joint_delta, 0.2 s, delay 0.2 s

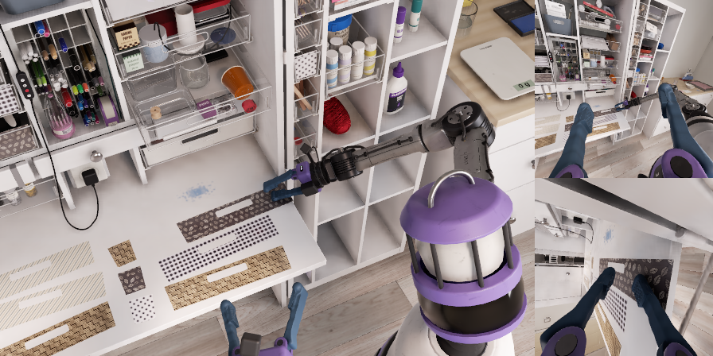R joints 53 80 -89 91 34 12 -47, 542 -464 31, 82 36 -44, -40 -18 -90, 28. L joints 71 29 -6 133 -91 78 48, 328 99 546, 35 -93 -7, -85 -35 39, 100. Torso joints 165. Camera 128 528 1421, 25 -58 -78, -93 -36 -3

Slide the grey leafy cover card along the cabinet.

R496510493498494510505501 L501499498499499500500500
